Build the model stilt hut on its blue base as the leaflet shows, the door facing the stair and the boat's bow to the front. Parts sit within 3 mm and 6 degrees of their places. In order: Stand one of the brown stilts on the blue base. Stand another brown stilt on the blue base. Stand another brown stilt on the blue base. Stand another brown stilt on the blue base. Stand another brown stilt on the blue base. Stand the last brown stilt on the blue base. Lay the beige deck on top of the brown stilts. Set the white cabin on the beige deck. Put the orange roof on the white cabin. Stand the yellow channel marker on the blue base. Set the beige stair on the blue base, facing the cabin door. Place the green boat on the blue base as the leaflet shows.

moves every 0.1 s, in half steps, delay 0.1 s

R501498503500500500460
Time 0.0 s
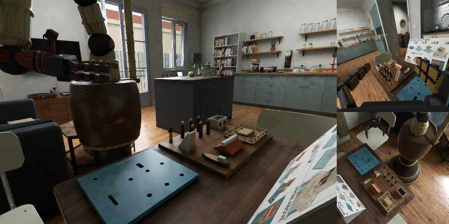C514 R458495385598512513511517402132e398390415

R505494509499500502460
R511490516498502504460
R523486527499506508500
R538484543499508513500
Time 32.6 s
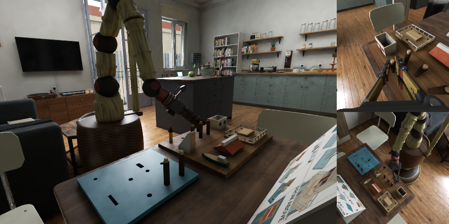C514 R535559441576563515519500402014e449420458

R497470501501500498494
R497454501
R496446500
R496426494500504500500
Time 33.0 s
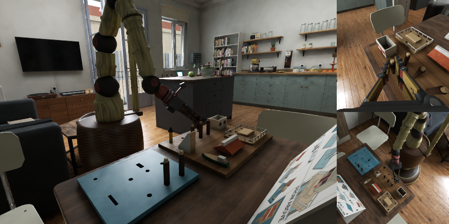C514 R535554441577563515519500402014e446417461

R493412486499508502500
R484406467500512500500
R474416445500514500500
R465440420500516500500
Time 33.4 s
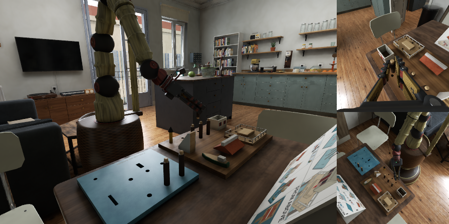C514 R533538438577563511514500401014e433410471

R458464406500516500500
R454484400500518500500
R453492397500518500500
R453496397498520499500
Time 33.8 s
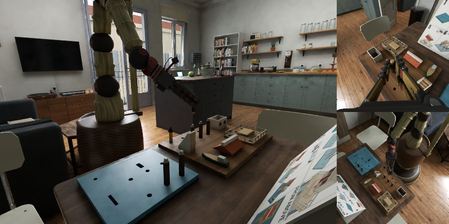C514 R525529420578563502503500400014e426408472

R451500396497520501500
R453500397499522502500
R453498397499522502500
R451498396500522500500
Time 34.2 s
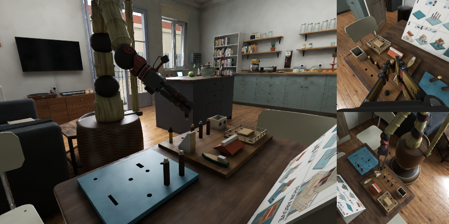C514 R516529399577563492489500401014e426409466

R451498396498522499500
R451500396497522501500
R453500397499522502500
R453498397499520502500
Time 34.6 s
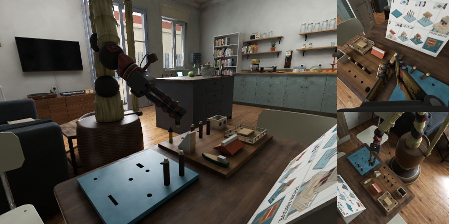C514 R506529378575563480475500403014e426411459

R453498397498520499500
R451498396498520499500
R452500399500520500500
R455514402499518502500
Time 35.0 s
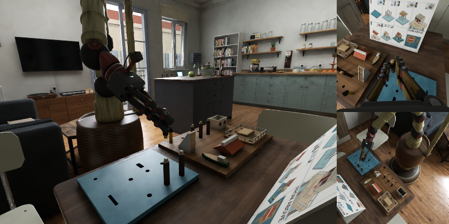C514 R497529356571564471462500408014e425413449

R460534411497516501500
R470564433497516501500
R481582459498514499500
R490582483500510500500
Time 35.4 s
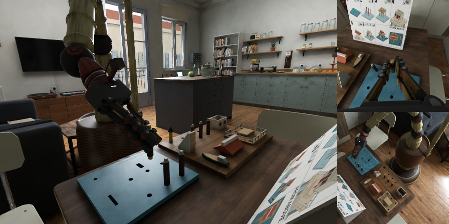C514 R489536338567564463452500412014e425419437

R495566496500508500500
R498548504
R500532504497502501500
R500516504
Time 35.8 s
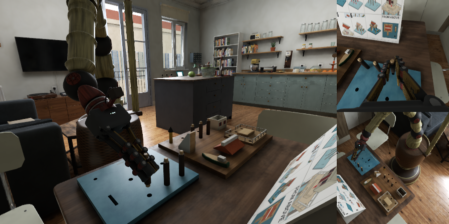C514 R487551335565564459447500415014e427425428

R501504503
hold
hold
hold
hold
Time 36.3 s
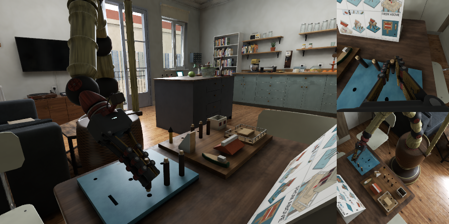C514 R487553336565564459447499415014e428427427

R501498503
hold
hold
R501496503
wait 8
R499500502
R499504502
R499508502
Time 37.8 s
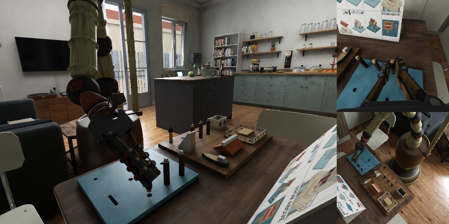C514 R488554336565564459447499415014e428427427

R501510503
R501508503
R499506502
R499506502
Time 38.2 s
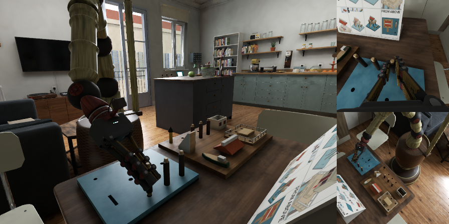C514 R488556336565564459447499415014e428428426

R499508502
R499510502
R499508502
hold
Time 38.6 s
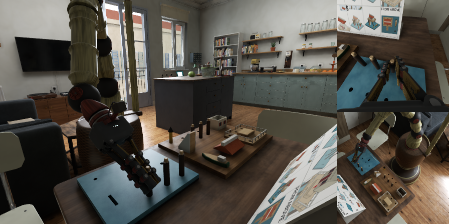C514 R488559336565564459447499415014e428429424

hold
R501500503500500500520
R501498503
hold
hold
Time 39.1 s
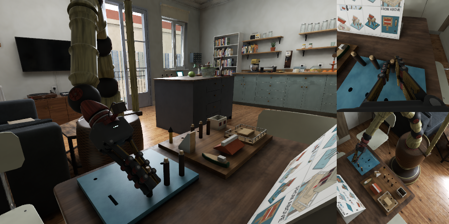C514 R488559336565564459447499415015e429430424

R499496502
hold
hold
hold
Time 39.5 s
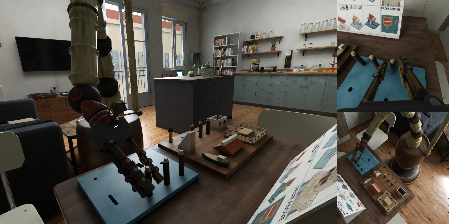C514 R488559336565564459447499415034e429430424

R492488508
R481476514
R470462520
R467452527500500500504
R483442540500498500500e487462545
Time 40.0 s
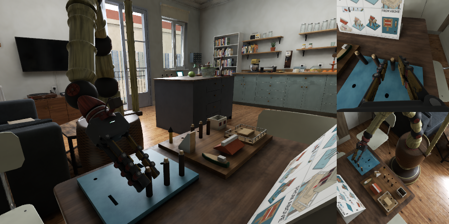C514 R484555338565564458447499415034e426427428

R505438554500496500500e494458554
R525448574500494500500e502462562
R534466593502492501500e505472563
R540482604502492501500e507478560
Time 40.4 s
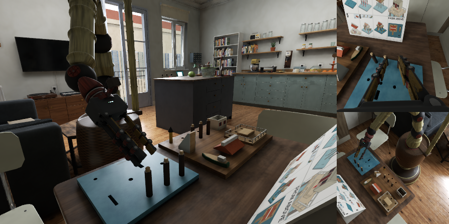C514 R484544348566563460449499414038e424418440

R541490607501490498500e507482553
R541498607501490498500e508486547
R540498604501490498500
R540496604501488498500
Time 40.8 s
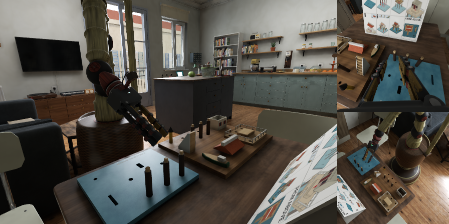C514 R492542370568563464453499412038e425414453

R537496605501488498500
R537498605501490498500
R537498605501490498500
R539498606501490498500
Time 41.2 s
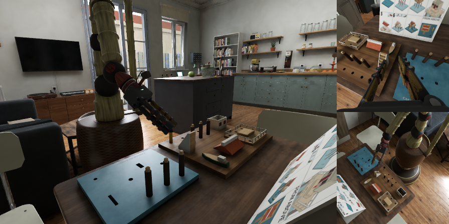C514 R500542391571563468459500409038e425411464

R537496601501490498500
R532498588
R526500570500494500500e493506532
R522514540
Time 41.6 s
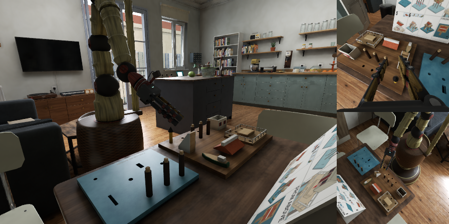C514 R508542411573562472464500407038e423411475

R520528513
R517532496
R512528497
R505512498501500498500
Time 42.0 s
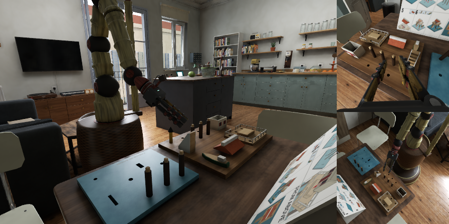C514 R513547416573563473466499406038e427413473

R499502502
hold
hold
hold
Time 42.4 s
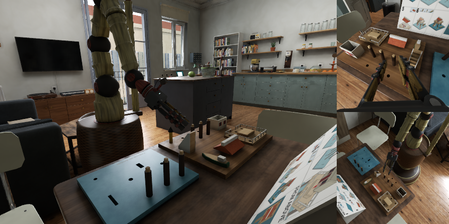C514 R514549416573562473466500406038e429415471

hold
R496496498
hold
R496496498
hold
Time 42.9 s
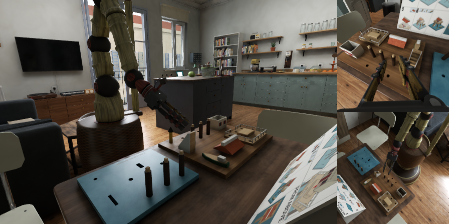C514 R514549416573562473466500406038e429414471

hold
hold
R505504498
R514512493
R524522489
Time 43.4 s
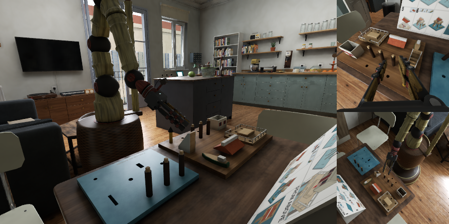C514 R515550415573562473466500406038e429415471

R529526489
R529528489
R526524490
R518518493
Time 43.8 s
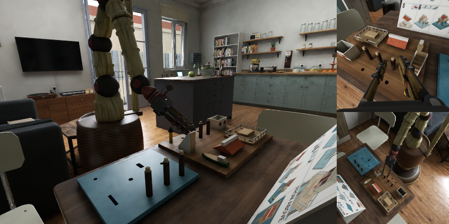C514 R521556413573563474466500406038e436419465

R513512495500500500471
R507506499
R503502499
hold
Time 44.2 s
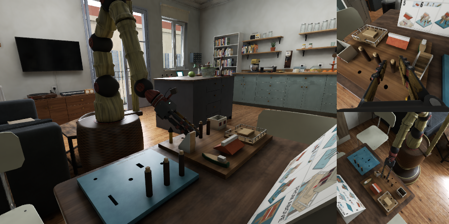C514 R524559412573563474466500406038e441421461

hold
hold
R497496501
hold
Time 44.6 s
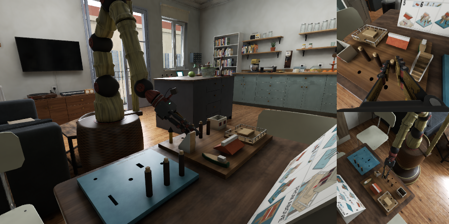C514 R524559412573563474466500406015e441421461

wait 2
R497496501500500500494
hold
R497496503
hold
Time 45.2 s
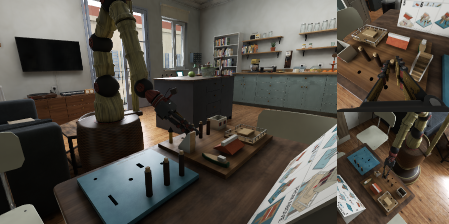C514 R524559412573563473466500406014e441421461

hold
hold
hold
R497484501
R497472503
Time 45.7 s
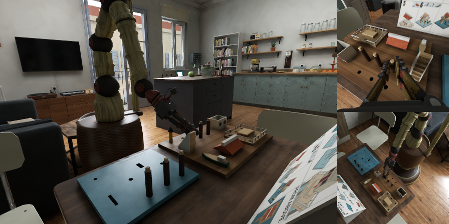C514 R524559412573563473466500406014e441421461

R497458501
R496450500500500500504
R493434491
R485428480
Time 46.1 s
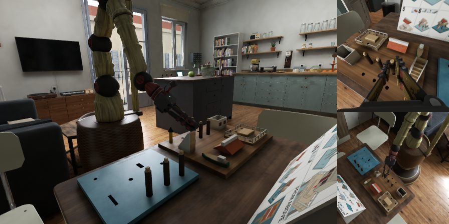C514 R524550412573563473466500406014e436418466

R468438458500502500500
R453458438
R442480423500504500500
R438492417500504500500
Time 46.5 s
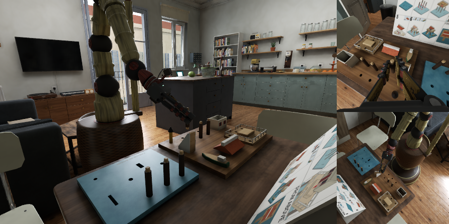C514 R517540402573563473465500406014e428412470

R436498416500504500500
R434496415500504500500
R434496415499506502500
R438500417
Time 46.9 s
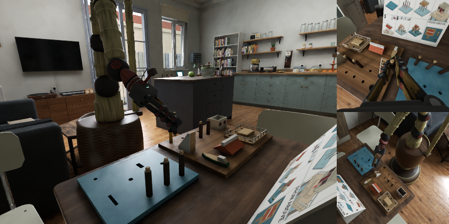C514 R504539385572563472463501407014e427412462

R449518432497504501500
R461536448
R479548473
R491550492
